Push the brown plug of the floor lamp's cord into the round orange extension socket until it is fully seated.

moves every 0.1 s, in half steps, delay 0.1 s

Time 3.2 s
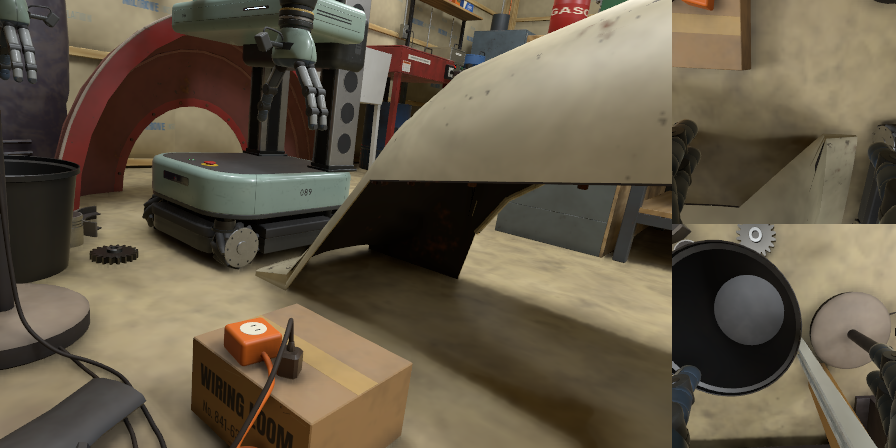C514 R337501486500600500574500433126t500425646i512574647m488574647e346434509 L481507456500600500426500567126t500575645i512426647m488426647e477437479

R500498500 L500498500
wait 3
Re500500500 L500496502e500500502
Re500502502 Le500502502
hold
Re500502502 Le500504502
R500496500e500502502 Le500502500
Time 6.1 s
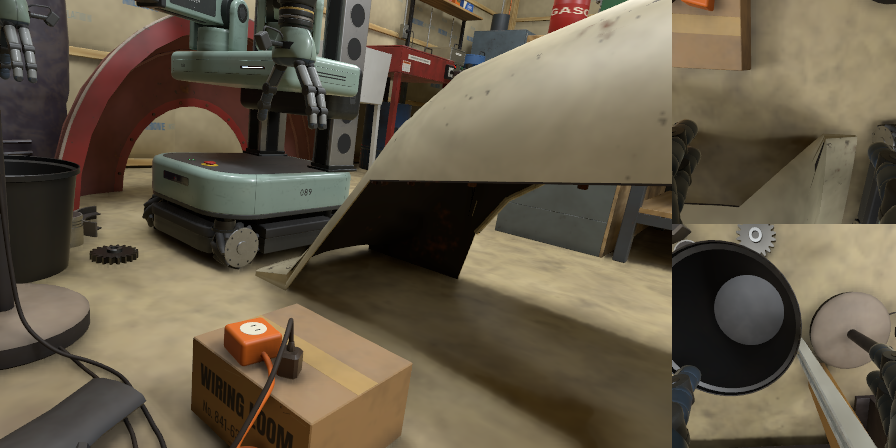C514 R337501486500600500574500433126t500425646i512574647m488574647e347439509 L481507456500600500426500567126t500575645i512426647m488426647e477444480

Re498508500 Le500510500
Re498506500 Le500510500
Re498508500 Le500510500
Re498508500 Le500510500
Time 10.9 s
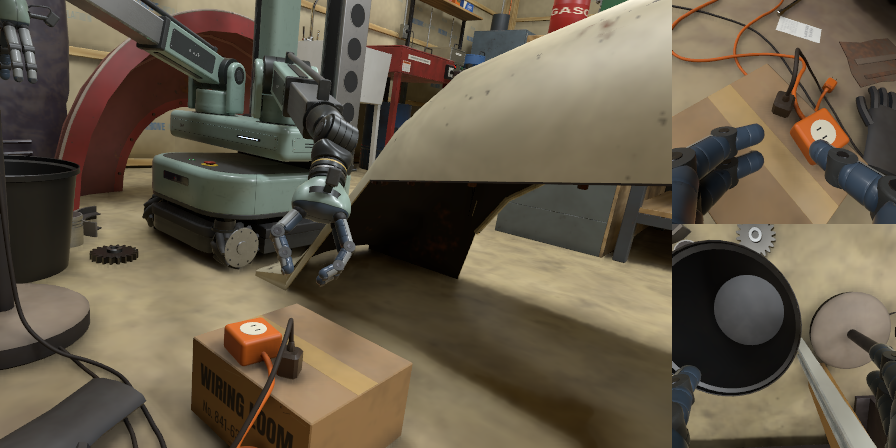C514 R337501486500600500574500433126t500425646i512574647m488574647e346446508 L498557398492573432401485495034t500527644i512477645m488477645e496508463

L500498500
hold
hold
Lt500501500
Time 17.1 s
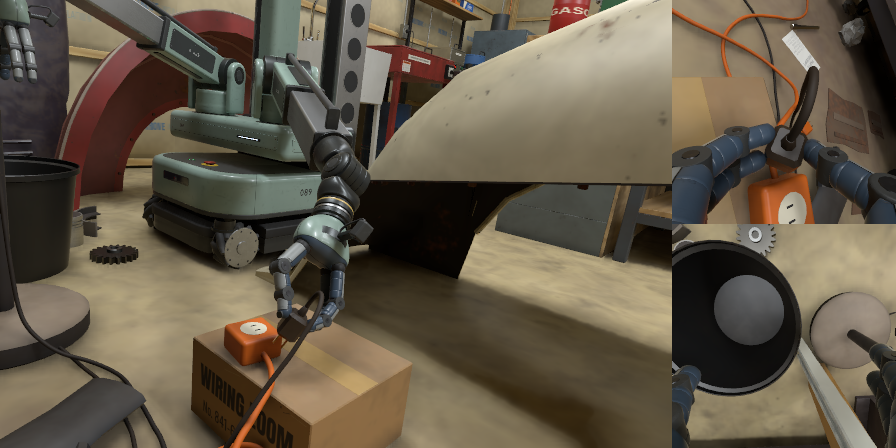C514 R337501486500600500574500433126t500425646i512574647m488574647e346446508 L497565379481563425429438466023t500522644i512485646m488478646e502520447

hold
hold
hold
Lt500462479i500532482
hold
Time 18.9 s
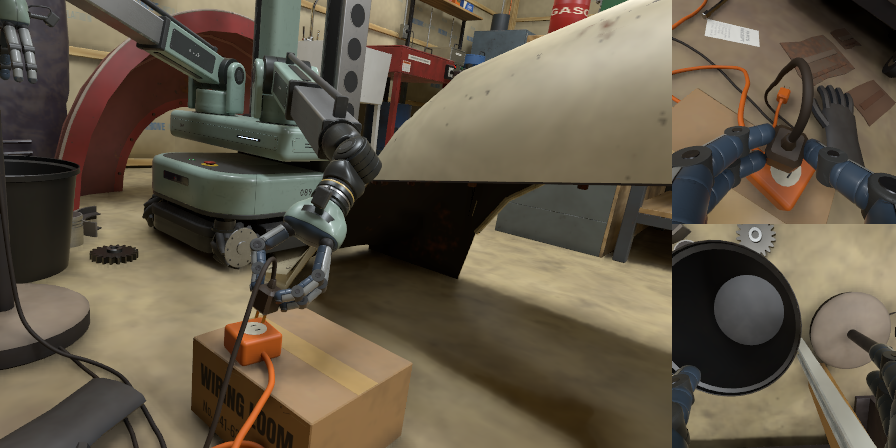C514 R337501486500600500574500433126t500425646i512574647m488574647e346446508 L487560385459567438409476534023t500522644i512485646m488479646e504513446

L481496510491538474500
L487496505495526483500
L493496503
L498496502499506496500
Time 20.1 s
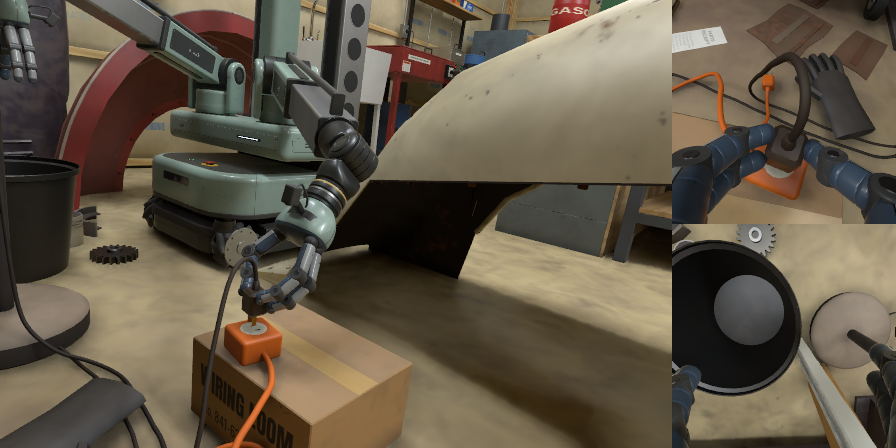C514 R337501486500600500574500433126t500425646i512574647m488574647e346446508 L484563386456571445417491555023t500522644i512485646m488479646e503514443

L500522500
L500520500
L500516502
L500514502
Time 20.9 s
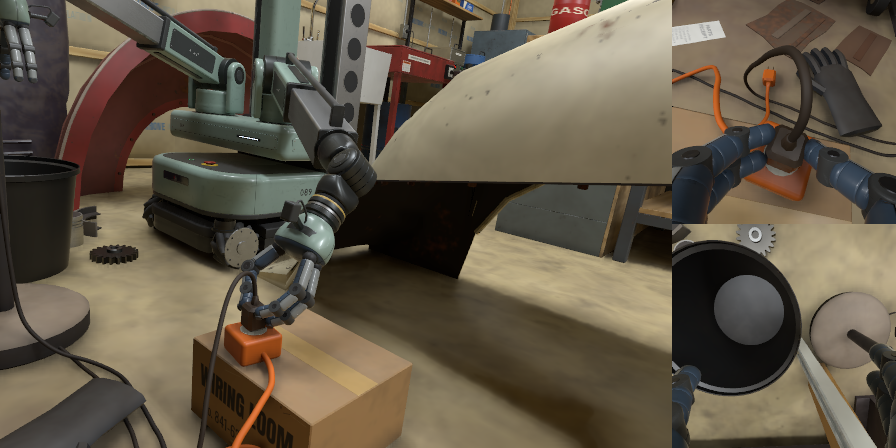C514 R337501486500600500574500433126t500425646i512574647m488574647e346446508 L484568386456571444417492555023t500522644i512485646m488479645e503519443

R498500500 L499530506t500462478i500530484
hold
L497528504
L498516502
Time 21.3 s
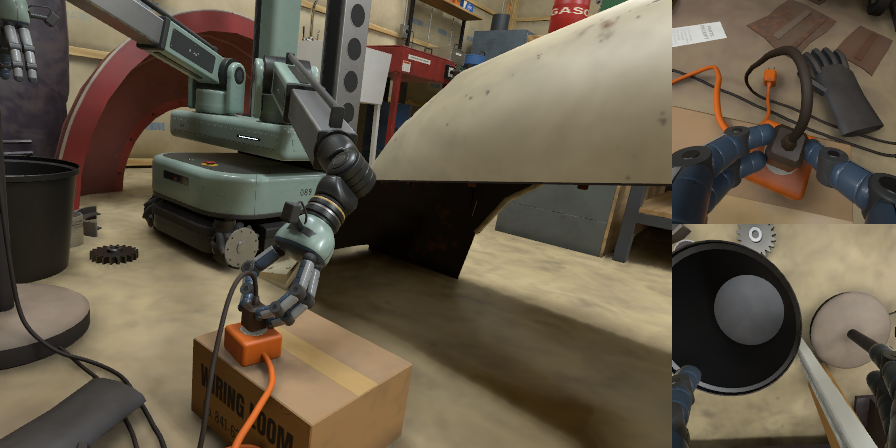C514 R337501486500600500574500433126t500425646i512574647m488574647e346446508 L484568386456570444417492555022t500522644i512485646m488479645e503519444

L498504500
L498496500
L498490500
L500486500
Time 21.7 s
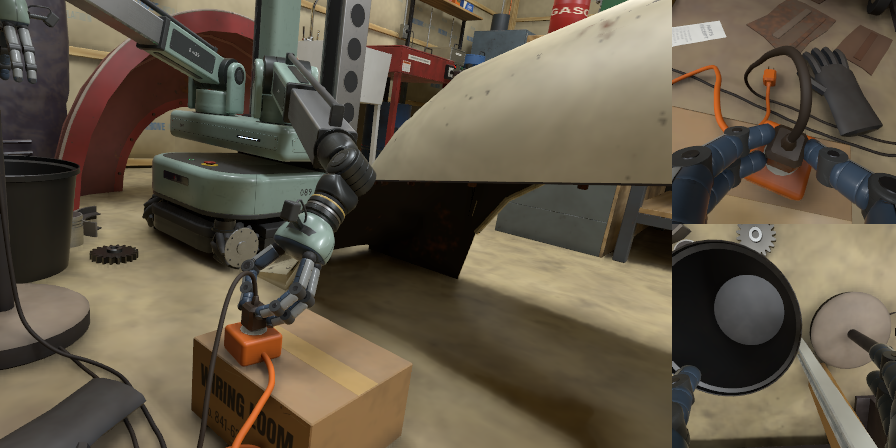C514 R337501486500600500574500433126t500425646i512574647m488574647e346446508 L484568386457571445417492555023t500522644i512485646m488479645e503518443

L500484500
hold
hold
hold
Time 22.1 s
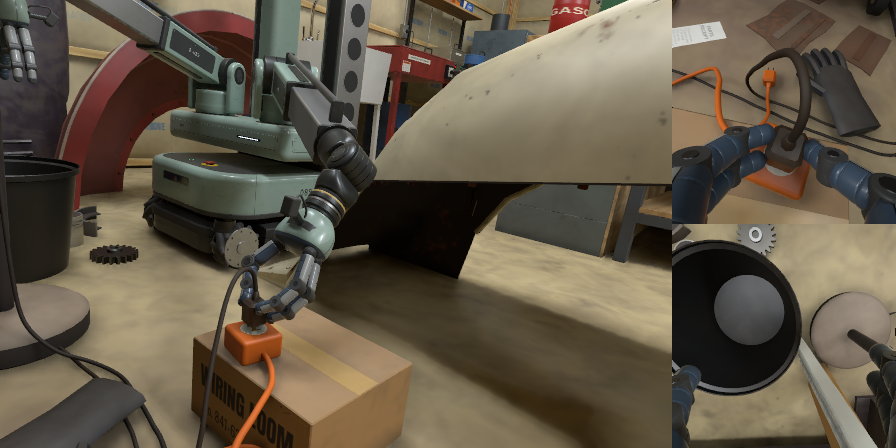C514 R337501486500600500574500433126t500425646i512574647m488574647e346446508 L484566386457571445417492555023t500522644i512485646m488479645e503517443

hold
L500488500500498500500
L500478500
L500472500
L498472500
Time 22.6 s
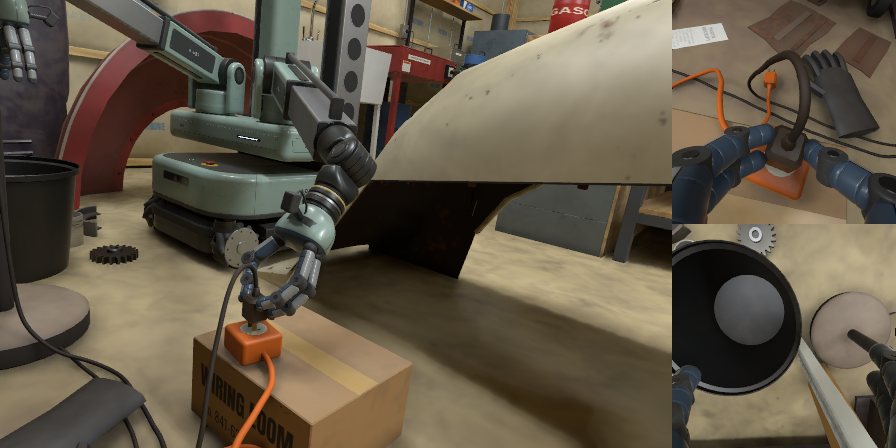C514 R337501486500600500574500433126t500425646i512574647m488574647e346446508 L484564386457571445416492554023t500522644i512485646m488479645e503515443

L500480500
hold
L500502500
L500510500
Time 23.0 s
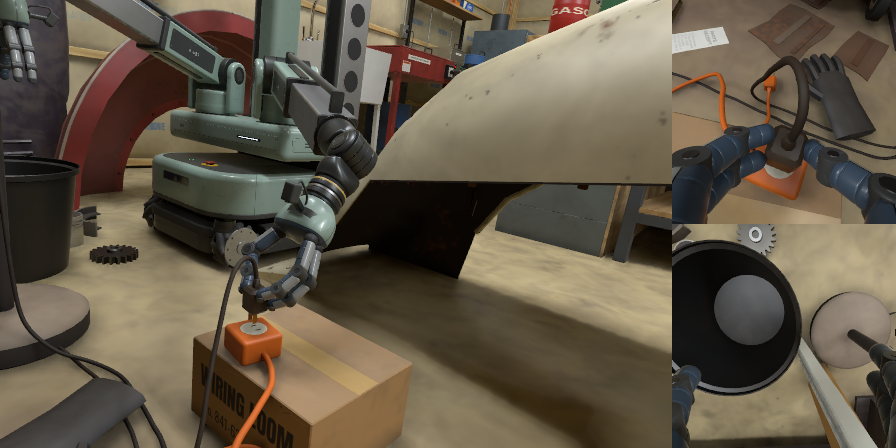C514 R337501486500600500574500433126t500425646i512574647m488574647e346446508 L484562386457571445416492554023t500522644i512485646m488479645e503513443

L500518502
L500520502
L500520502
L500516500
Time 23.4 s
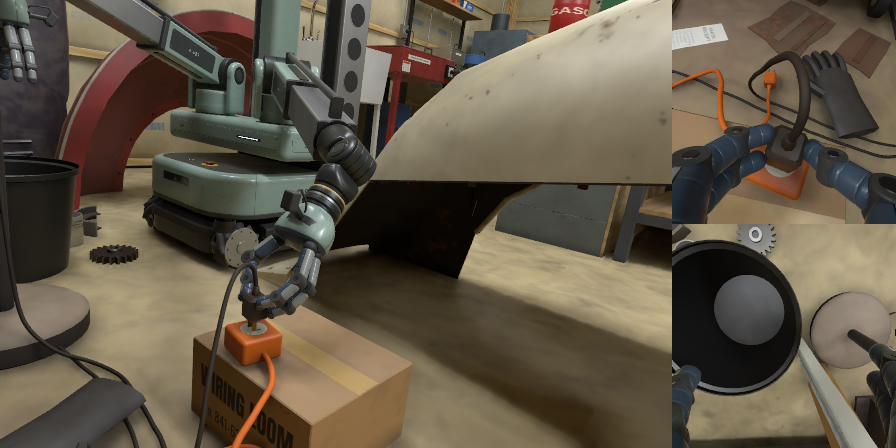C514 R337501486500600500574500433126t500425646i512574647m488574647e346446508 L484566386457571445416492554023t500522644i512485646m488479645e503516443

L500514500
L500514500
L500514500
L500516500
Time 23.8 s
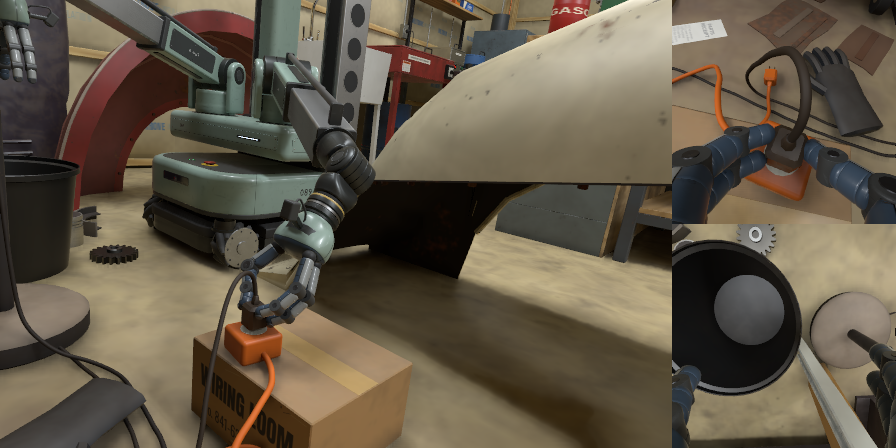C514 R337501486500600500574500433126t500425646i512574647m488574647e346446508 L484568386457571444416492554023t500522644i512485646m488479645e503518443

L500520502
L499526504
L497528504
L497532504
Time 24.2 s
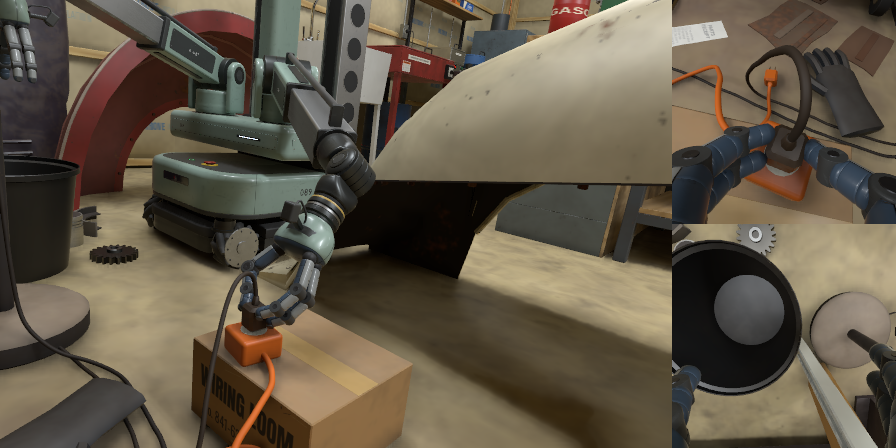C514 R337501486500600500574500433126t500425646i512574647m488574647e346446508 L484568386457571444416492554023t500522644i512485646m488479645e503519444

L497532505
L497534505
hold
L497532504504500499500
hold
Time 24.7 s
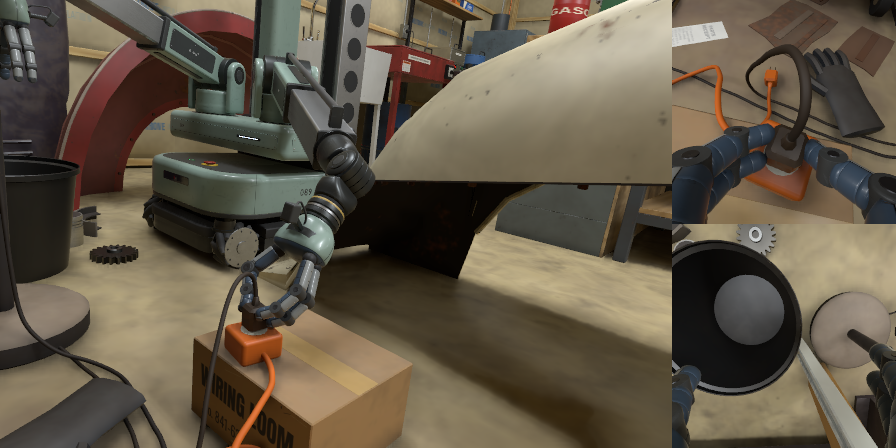C514 R337501486500600500574500433126t500425646i512574647m488574647e346446508 L484568386457570443416492554022t500522644i512485646m488479645e503520444

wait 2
L498522502
L498510500
L498500500
L498492500
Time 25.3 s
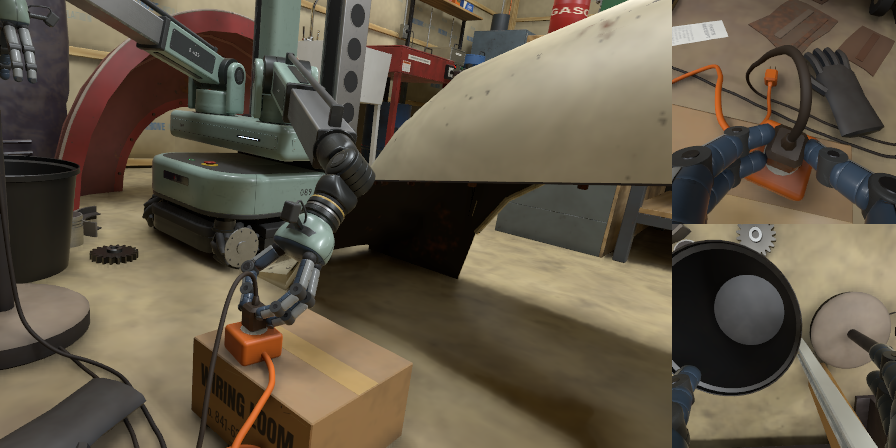C514 R337501486500600500574500433126t500425646i512574647m488574647e346446508 L484568386457571444416492554022t500522644i512485646m488479645e503519444

L498488500
L498484500
hold
hold
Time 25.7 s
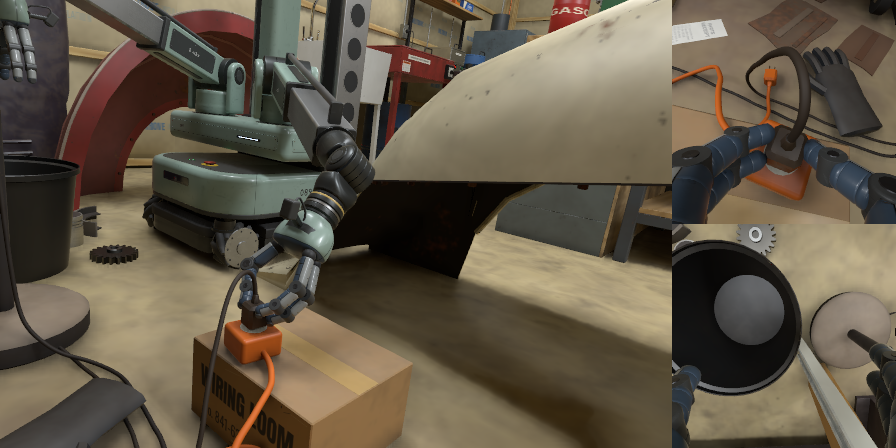C514 R337501486500600500574500433126t500425646i512574647m488574647e346446508 L484567386457572445416492554023t500522644i512485646m488479645e503517443

hold
hold
L500500500
L500504500
hold
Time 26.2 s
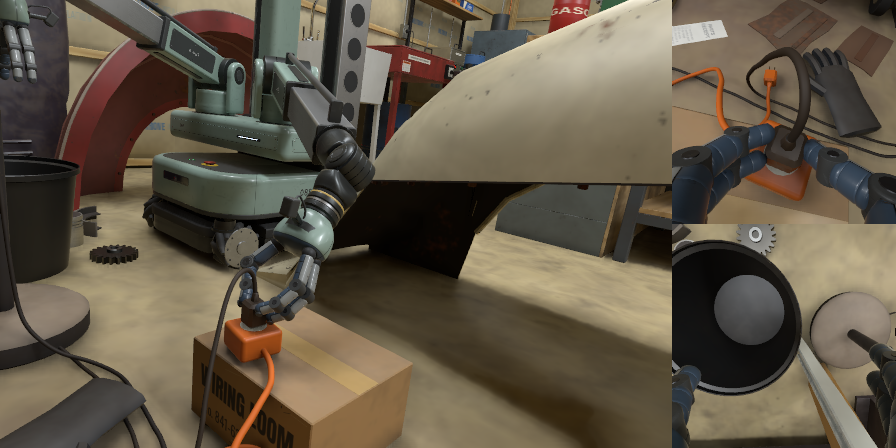C514 R337501486500600500574500433126t500425646i512574647m488574647e346446508 L484567386457572445416491554023t500522644i512485646m488479645e503517443

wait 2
L500498500t500470485i500524489m500524491
Lt500489496i500509497m500509498
Lt500501500i500499500m500499500
Lt500503500i500497500m500497500
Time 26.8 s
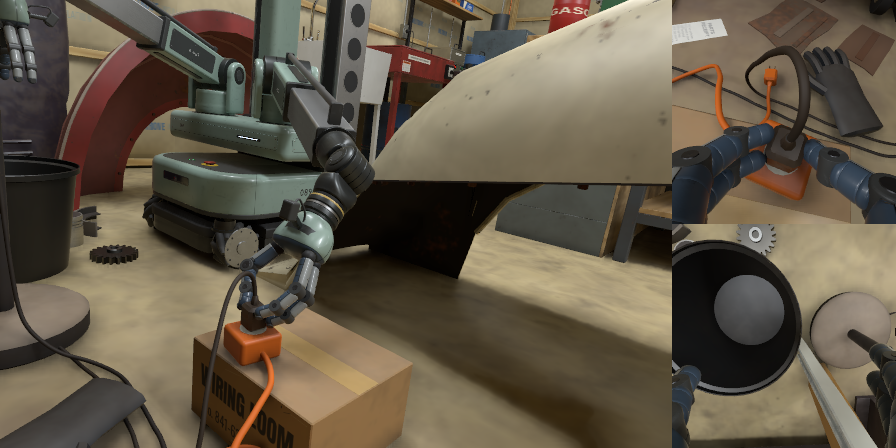C514 R337501486500600500574500433126t500425646i512574647m488574647e346446508 L484568386457572445416492554024t500523644i512484647m488478646e503518443

Lt500504500i500495500m500495500
Lt500515500i500479499m500485500
Lt500517501i500481500m500488501
Lt500510501i500486500
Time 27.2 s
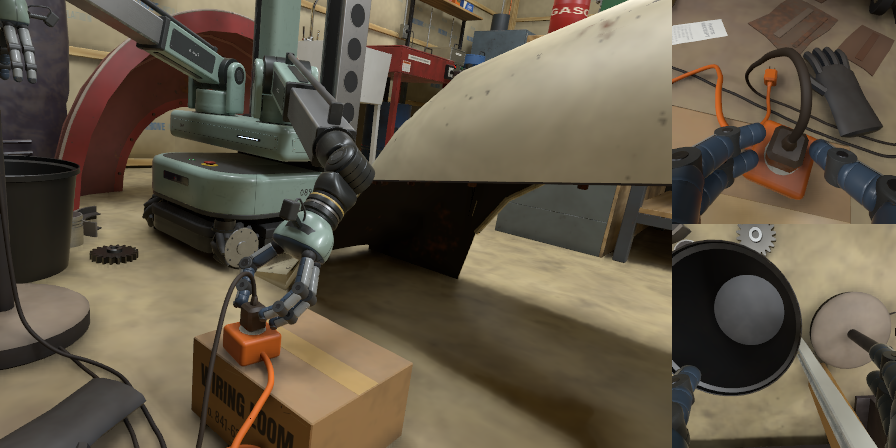C514 R337501486500600500574500433126t500425646i512574647m488574647e346446508 L484568386457572445416492554043t500532645i512473647m488469646e503518443

Lt500502500m500497500
Lt500498500
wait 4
L502496502
L508494510
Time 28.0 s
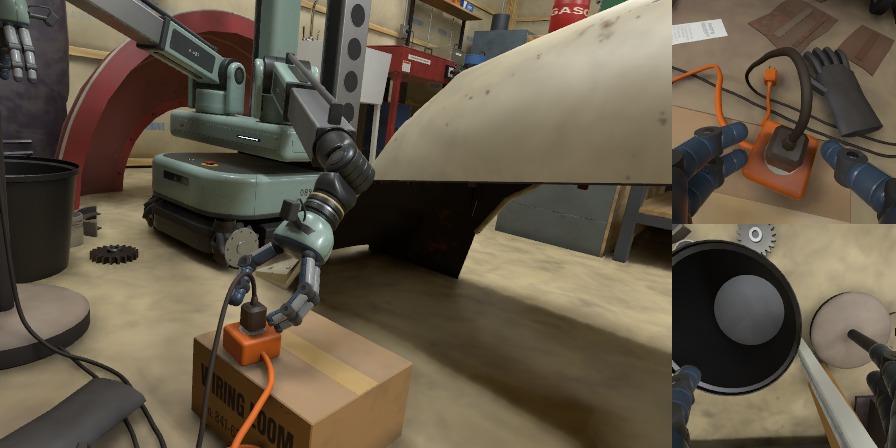C514 R337501486500600500574500433126t500425646i512574647m488574647e346446508 L484568386457572445416491554056t500537645i512464647m488464646e503518443

L514490519
L524486534
L531480549
L529472567
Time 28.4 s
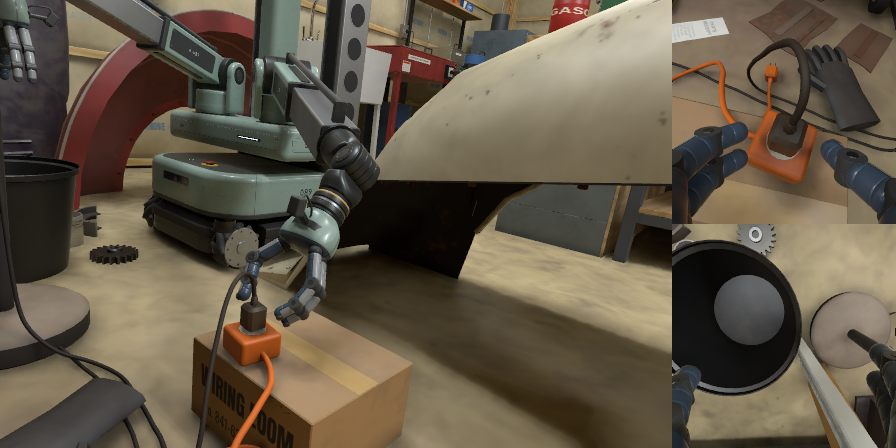C514 R337501486500600500574500433126t500425646i512574647m488574647e346446508 L486566390457572445416492554056t500537645i512464647m488464646e504517446

L520462582
L508456591
L495452595
L486452595
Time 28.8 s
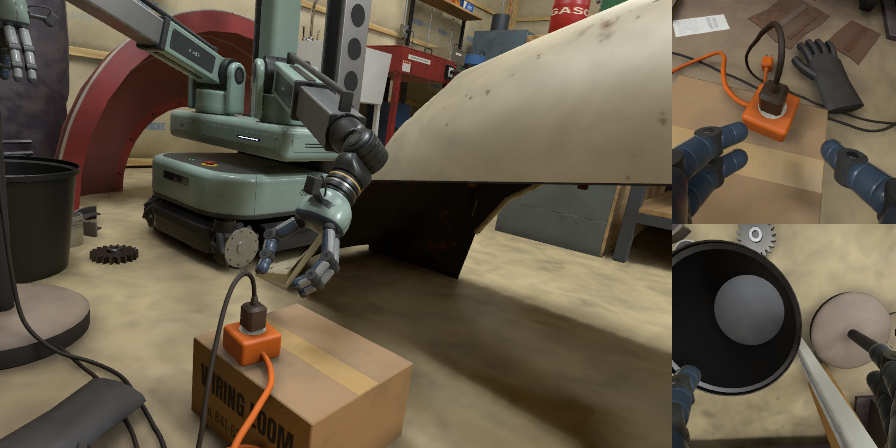C514 R337501486500600500574500433126t500425646i512574647m488574647e346446508 L489559406457571444416492554056t500537645i512464647m488464646e506510462

L483452592
L486458579
L489468561
L492480537
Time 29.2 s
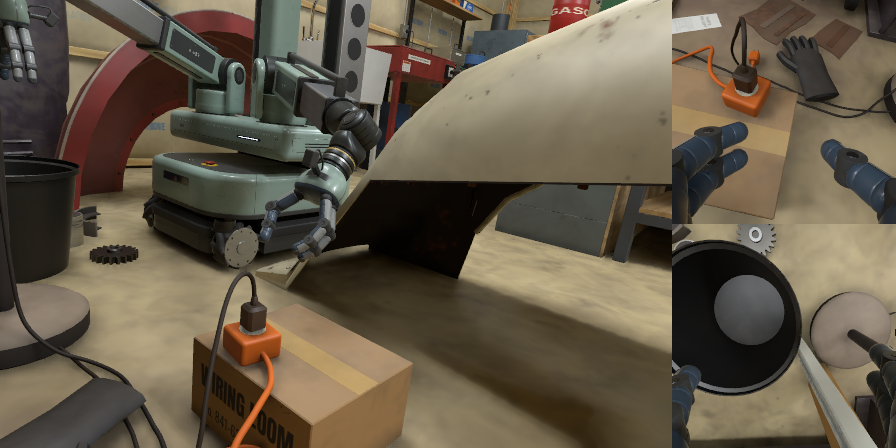C514 R337501486500600500574500433126t500425646i512574647m488574647e346446508 L487553419458571444416492554056t500537645i512464647m488464646e504505474

L496490518
hold
hold
hold
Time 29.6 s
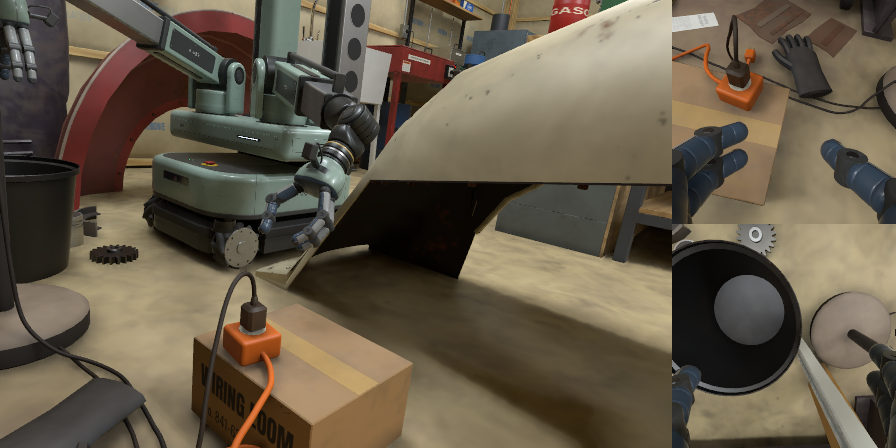C514 R337501486500600500574500433126t500425646i512574647m488574647e346446508 L486551422457572445416492554056t500537645i512464647m488464646e503503479

hold
hold
hold
hold
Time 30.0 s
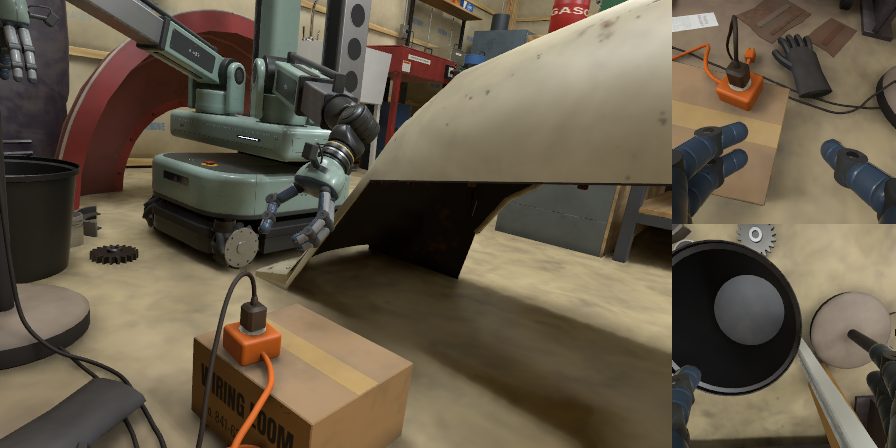C514 R337501486500600500574500433126t500425646i512574647m488574647e346446508 L486551422457572445416492554056t500537645i512464647m488464646e503503478

hold
hold
hold
hold
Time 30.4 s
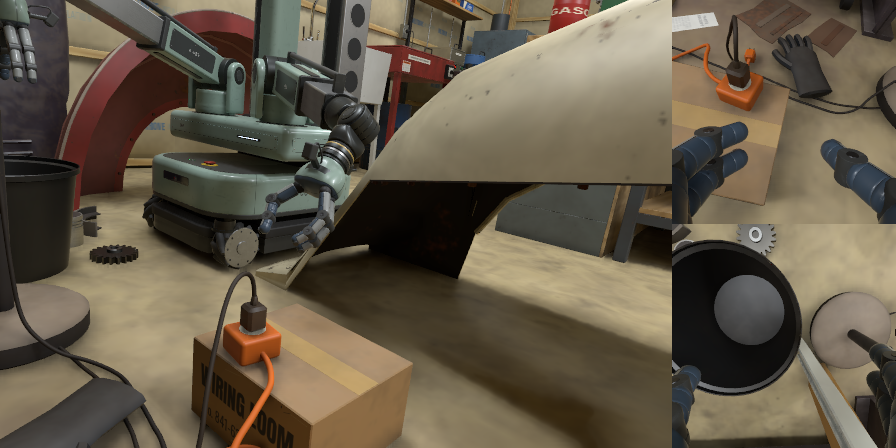C514 R337501486500600500574500433126t500425646i512574647m488574647e346446508 L486551422457572445416492554056t500537645i512464647m488464646e503503478

done
